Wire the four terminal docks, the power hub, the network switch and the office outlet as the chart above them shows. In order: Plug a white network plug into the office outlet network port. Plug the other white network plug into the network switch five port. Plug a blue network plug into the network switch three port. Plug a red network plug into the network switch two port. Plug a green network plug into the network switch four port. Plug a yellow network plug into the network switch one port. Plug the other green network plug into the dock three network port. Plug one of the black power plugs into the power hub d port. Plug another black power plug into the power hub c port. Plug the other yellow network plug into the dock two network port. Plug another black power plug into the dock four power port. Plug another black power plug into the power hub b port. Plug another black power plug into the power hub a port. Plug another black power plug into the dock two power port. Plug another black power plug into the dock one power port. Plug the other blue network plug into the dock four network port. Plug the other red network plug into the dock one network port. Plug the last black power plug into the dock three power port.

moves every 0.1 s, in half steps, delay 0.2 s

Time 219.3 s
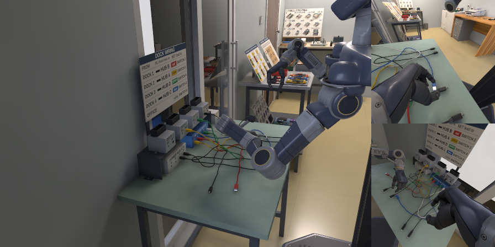C522 R613611619499593463400500502015t515526624i516568625m507544574r490541566l479539560e693618627 L580666550553582476459500409013t515473624i515433626m506457574r490459566l479461559e566632467

hold
hold
hold
hold
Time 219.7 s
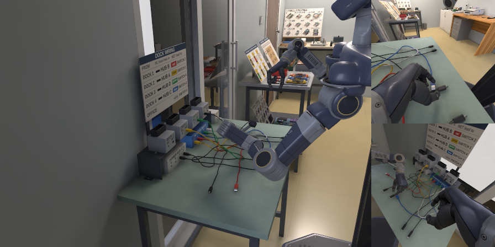C522 R613611619499593463400500502015t515526624i516568625m507544574r490541566l479539560e693618627 L581670550552582476458500409013t515473624i515433626m506457574r490459566l479461559e567634468

hold
L498498496
hold
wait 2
L512510497
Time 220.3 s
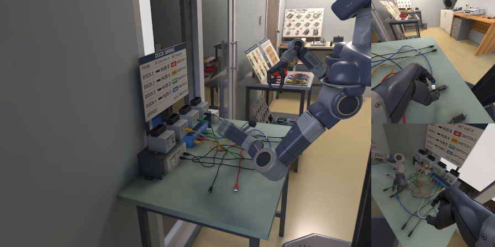C522 R613611619499593463400500502015t515526624i516568625m507544574r490541566l479539560e693618627 L581670550552582476458500409013t515473624i515433626m506457574r490459566l479461559e567634467

L522522496t500497500i500505500
L525526494t500496500
L521524492t500496500i500506500e511508493
L513516493t500496500i500506500
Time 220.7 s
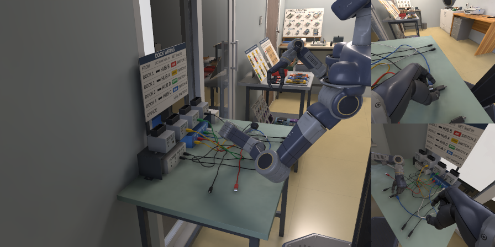C522 R613611619499593463400500502015t515526624i516568625m507544574r490541566l479539560e693618627 L584673549552582476458500409010t515471624i516436626m506457574r490459566l479461559e569635467

Lt500496500i500506500
Li501506500
Lt500496500i501507500
Lt500491497i502511496m500500499l500500499
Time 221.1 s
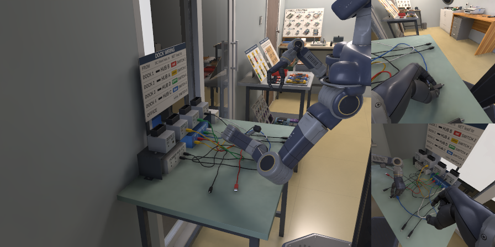C522 R613611619499593463400500502015t515526624i516568625m507544574r490541566l479539560e693618627 L585675549552582476458500409003t516468624i516442626m506457574r490459566l479461559e570636466

Lt501480493i503520491m500500497r500500497l500500497
Lt502471487i505527485
Li505525487m500500497r500500497
Lt502471488i505526487m500500497r500500497l501499498
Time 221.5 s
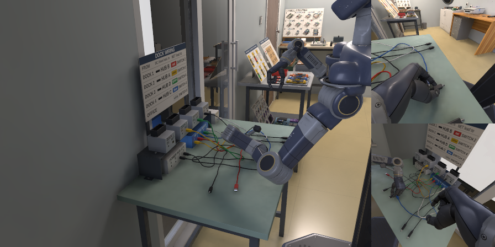C522 R613611619499593463400500502015t515526624i516568625m507544574r490541566l479539560e693618627 L586676549552582476458500409001t516467624i516446625m506457572r490459564l479461557e570637466

Lt502473488m500500497l501499498
Li505527486m500500497r500500497l500499498
hold
L502500498t502473489m500500497r500500497l500500498
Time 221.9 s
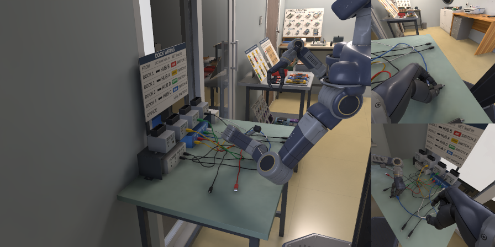C522 R613611619499593463400500502015t515526624i516568625m507544574r490541566l479539560e693618627 L586676549552582476458500409000t516465624i517445626m506457569r490459561l479460555e570637466

L500490498
L498474498500498500500m500500497r499499498l500499498
L488452497500488500500t502480493i503521491m500500497l500499498
L478438494500478500500t502488496i502513495r500499499
L465430491500464500500m500499498r500499499
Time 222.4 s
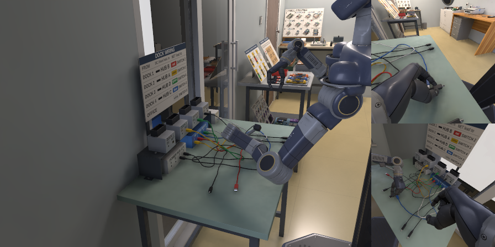C522 R613611619499593463400500502015t515526624i516568625m507544574r490541566l479539560e693618627 L585673549552582476459500409000t515465624i516445626m506456565r490459557l479459552e570636465

L455430490500454500500e506494454
L451434490500448500500t504487496r500499499e508496455
L451440490500448500500e512500459
L451446490502448498500t503485496i502515495e515502465
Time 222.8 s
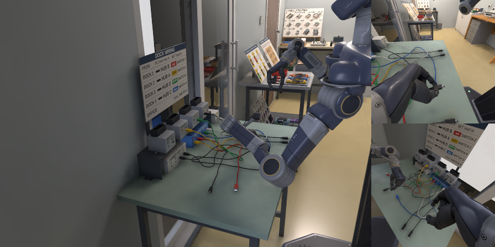C522 R613611619499593463400500502015t515526624i516568625m507544574r490541566l479539560e693618627 L578659548556582490483500401001t514466624i516444626m506455562r490458556l478459551e571635458

L451454490500448498500t503487496i502513495
L453464490500448500500
L453470490500448500500t503486495i503515494
L453476490500448500500t502487496i503514495
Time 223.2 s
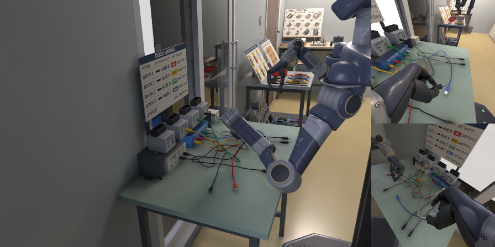C522 R613611619499593463400500502015t515526624i516568625m507544574r490541566l479539560e693618627 L567647547556582513524500403001t516466624i516444626m506455562r490458556l478459551e574635450

L455482490500448500500i502514495
L455488490500448500500e519508490
L455494492500448500500t502486496i502516494e519510494
L455498492500448500500t502487496i502514495e518514502
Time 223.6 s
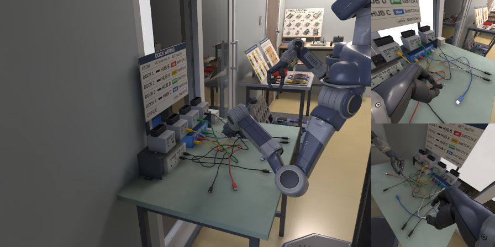C522 R613611618499593463400500502015t515526624i516568625m507544574r490541566l479539560e693618627 L556642546546582534560500420001t516466624i517444626m506455562r490458556l478459551e579638446

L455498492500446500500e515514509
L455498492500446502500
L456500494500448502500t502484495i503517494
L456500494500448500500t502481494i503519492
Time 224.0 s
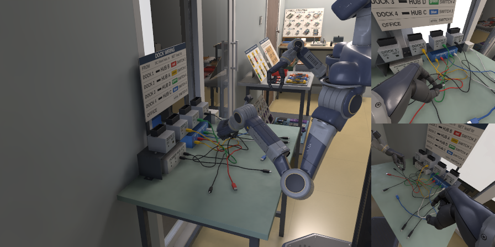C522 R613611618499593463400500502015t515526624i516568625m507544574r490541566l479539560e693618627 L544641545529582550587500450001t516466624i516444626m506455562r490458556l478459551e583640446

L456502494500448500500t503479492i504522490
L456504494500446500500t503476490i505525488e487502531
L454508494500446500500t503473489i505526487
L454512494498448502500t503472488i505528486
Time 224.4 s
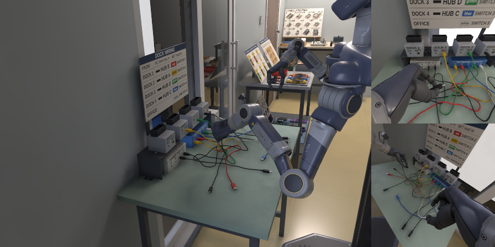C522 R613611619499593463400500502015t515526624i516568625m507544574r490541566l479539560e693618627 L534641544507582557599500488001t516466624i516445626m506455562r490458556l478459551e584643451

L456520496498448502500
L456524496500448500500
L456530496500448500500t503476490i504525488r499499500e478492540
L456538496500448502500t503478492i504522490e476490540
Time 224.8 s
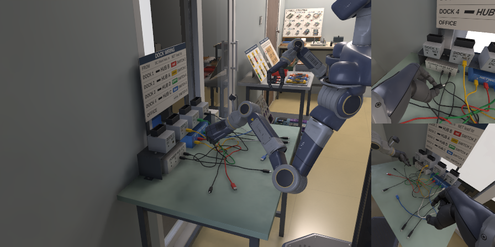C522 R613611619499593463400500502015t515526624i516568625m507544574r490541566l479539560e693618627 L522644543484582555596500528000t516465624i517445626m506455562r490458556l478459551e581643459

L456546496500448502500t502487495i502514494m500499500l500499500e478490546
L454554498500448500500t501488496i502513495e479488552
L454558498500450500500t501486495i503515494e479484556
L454556500500454500500e479480556
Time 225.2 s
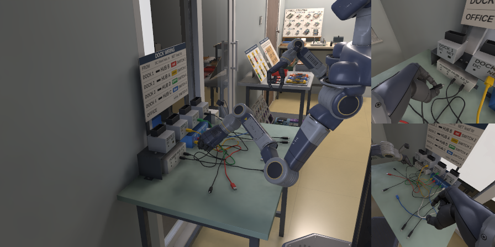C522 R613611619499593463400500502015t515526624i516568625m507544574r490541566l479539560e693618627 L512653543464582545578500563001t517465624i516444626m506455562r490457556l478458551e576642469

L455550504500460500500t501483494i503518493e479474558
L457540508500470500500t502480493i503521491
L459532508500480500500t502478491i504523489
L465522509502490500500t503475490i505526488
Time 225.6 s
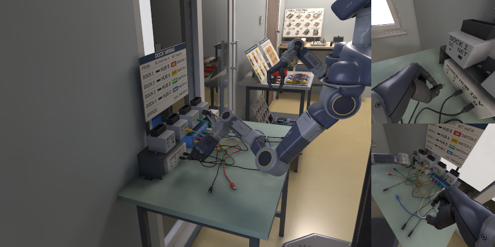C522 R613611619499593463400500502015t515526624i516568625m507544574r490541566l479539560e693618627 L501665543451582529552500586002t516466624i517444626m506454562r489457556l478458551e572637481

L475512508502496500500t503473488i506528486
L488504503t503476490i505525488
Lt501484495i503517493
Lt501488496i503513495
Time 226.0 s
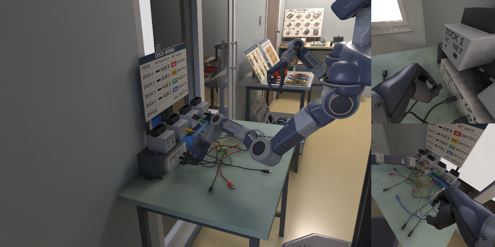C522 R613611619499593463400500502015t515526624i516568625m507544574r490541566l479539560e693618627 L493670545448582525543500590001t516465624i516445626m506454562r489457556l478458551e569633489

hold
Li502514495
hold
hold
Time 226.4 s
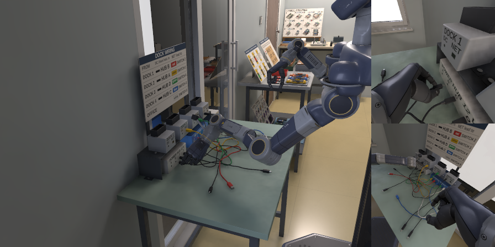C522 R613611619499593463400500502015t515526624i516568625m507544574r490541566l479539560e693618627 L492671545448582525543500590002t517466624i517444626m506454562r489457556l478458551e569632489

hold
hold
L496498500500504500500
L490498503500506500500
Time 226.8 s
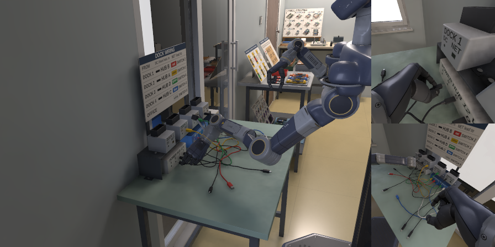C522 R613611619499593463400500502015t515526624i516568625m507544574r490541566l479539560e693618627 L492671545448582525543500590002t517465624i516444626m506454562r489457556l478458551e569633489

L490498503
L492498503
L494498503
L496498504
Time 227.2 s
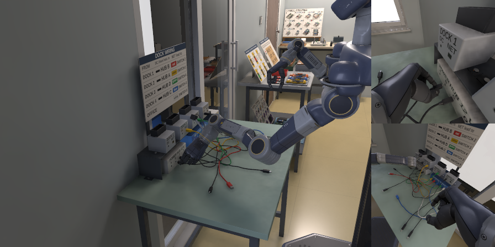C522 R613611619499593463400500502015t515526624i516568625m507544574r490541566l479539560e693618627 L490671546449582526545500589002t517465624i516444626m506454562r489457556l478458551e568632490

Lt501487496i503516494
Lt501484495i504519492
Lt501481493i504522490
Lt501479492i502525488
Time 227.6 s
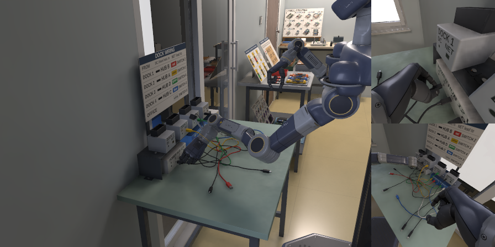C522 R614611619499593463400500502015t515526624i516568625m507544574r490541566l479539560e693618627 L490670547449582526545500589002t516465624i516444626m506454562r489457556l478458551e568631491

Lt503475490i500526487
Lt504473488i503528485
Li505528486
L500500500
